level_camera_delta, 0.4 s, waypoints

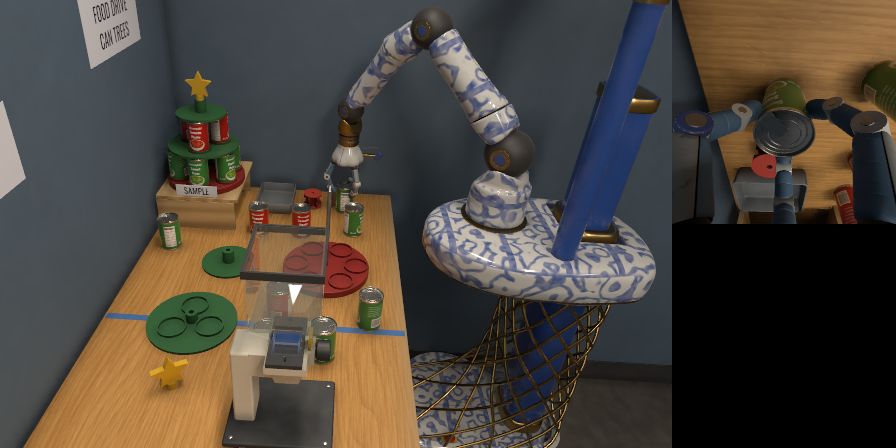R 65 725 1373, 0 100 0, -49 0 -87, 47, tips 0 -31 146, 28 16 146, -28 16 146. Base. Camera 797, 3 53 85, 100 -5 0

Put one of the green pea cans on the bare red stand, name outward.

R500491500500500500485t500511496i485492494m515492494 B500500500
